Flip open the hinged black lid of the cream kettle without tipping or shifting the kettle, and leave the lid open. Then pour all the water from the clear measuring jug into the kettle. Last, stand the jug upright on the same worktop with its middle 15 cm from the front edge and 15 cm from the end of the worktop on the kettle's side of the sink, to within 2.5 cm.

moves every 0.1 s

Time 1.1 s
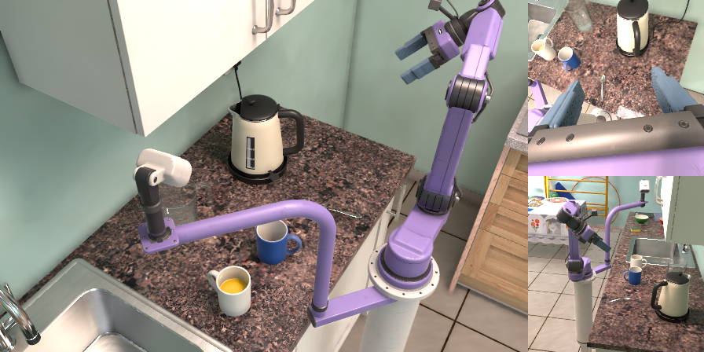C544 R584683533425566503505500600094e601658470

R500500500500500500460
R496501501500500500460
R491502503500500500460
R481505505
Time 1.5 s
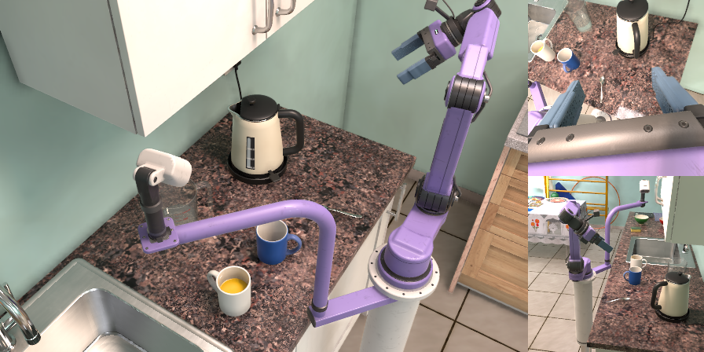C544 R581683534425566503505500600086e600658470

R470509508
R462513511500500500477
R457517512
R455519512
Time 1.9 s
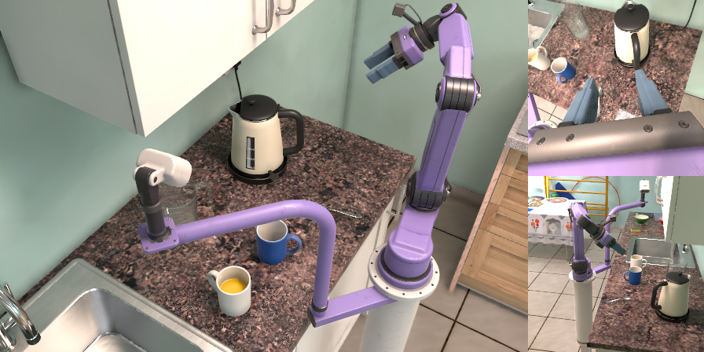C544 R564690539425566503504500600048e596658470

R456520513500501501500
R456520513
R456520513
R455520514501500501500
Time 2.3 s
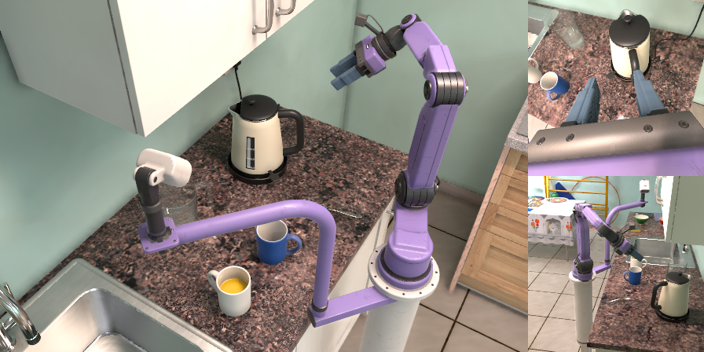C544 R544699544424565503505500600048e591658474

R455519514
R455518515500501501500
R455517516
R455516516
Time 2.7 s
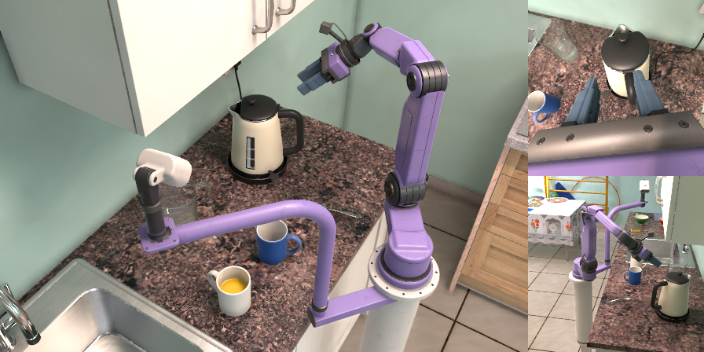C544 R523707551423564504505500600048e585657483

R455515515
R457514513501501501500
R462514511
R472512508500500501500
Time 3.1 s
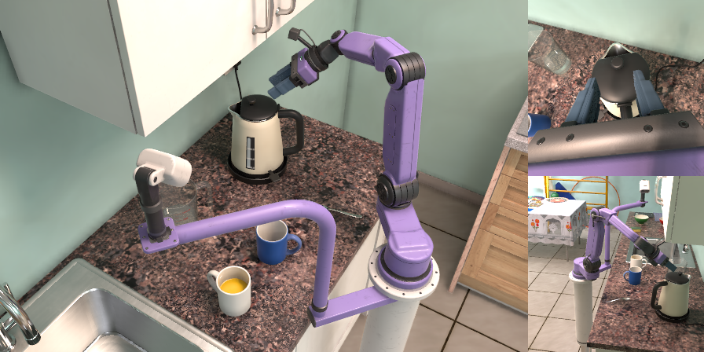C544 R505714556423563504506500600048e576659493

R483509504
R492505502
R497502501
hold
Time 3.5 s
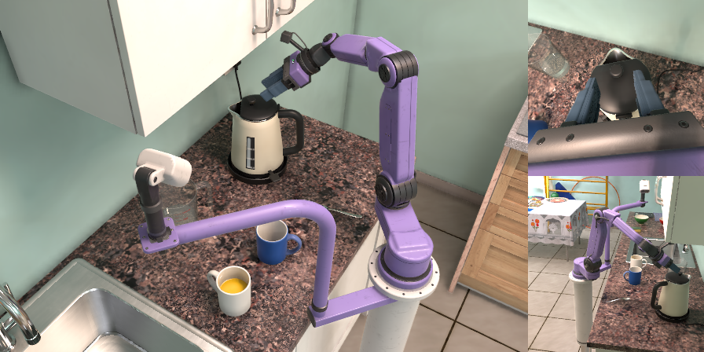C544 R502716557423563504506500600048e573660496

hold
R500500500500500500497
R495504500
R489509501
R485512501500499500497
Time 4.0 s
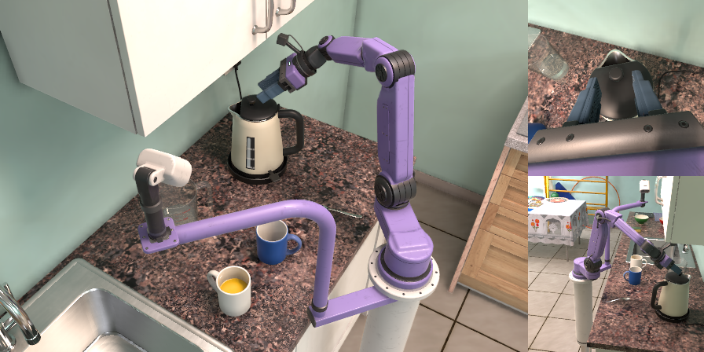C544 R499718557422563504505500600042e571660497

R483514501
R485511501500500500497
R489508501
R492507500
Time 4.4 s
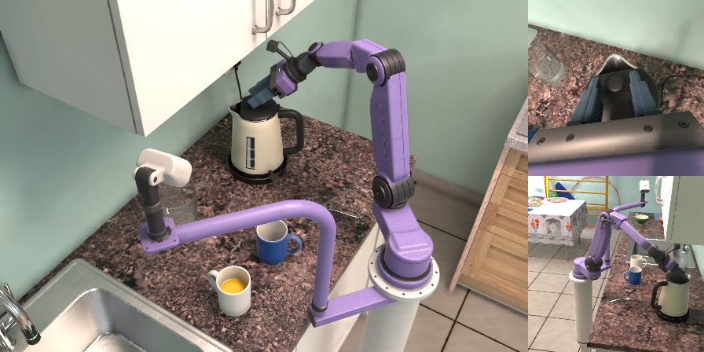C544 R493723557423563504505501600039e567661500

R493506500
R496503500
hold
R500500500
R500500500500500500497
hold
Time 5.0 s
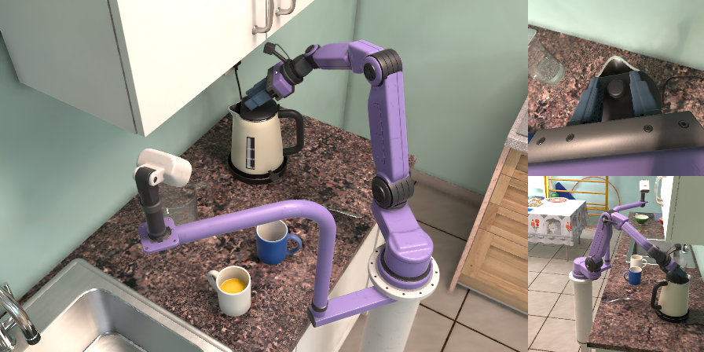C544 R491724557422563504505500600039e566662501

hold
R500500500500500500497
hold
R500500500500500500497
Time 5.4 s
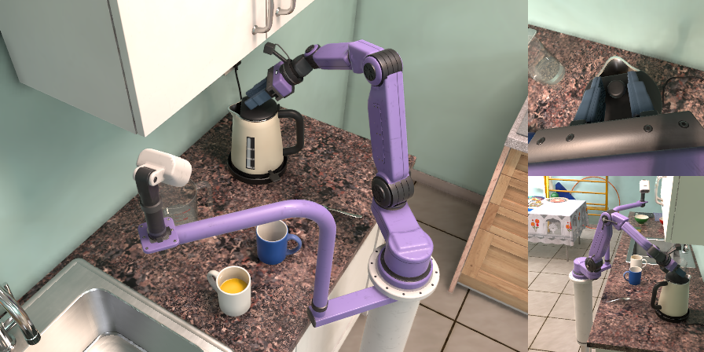C544 R491724557422563504505500600033e566662501

hold
R500500500500500500497
hold
R500500500500500500497
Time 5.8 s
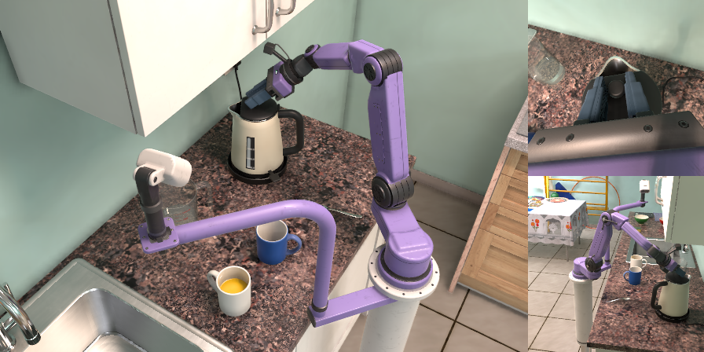C544 R491724557422563504505500600027e566662501

hold
R500500500500500500497
hold
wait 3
R502495500500500502500
